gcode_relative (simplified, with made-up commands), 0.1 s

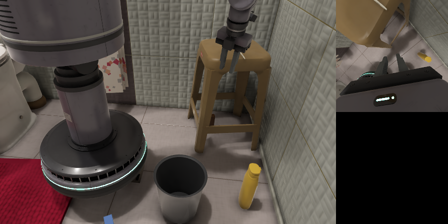R 386 -382 527, 18 12 -98, -2 -99 -13, 30. Camera -412 -675 897, 67 48 -58, 58 -81 0

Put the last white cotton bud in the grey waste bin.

G91 G1 X22.0 Y0.7 Z10.2 A-0.7 B-1.4 C3.3 S29.9
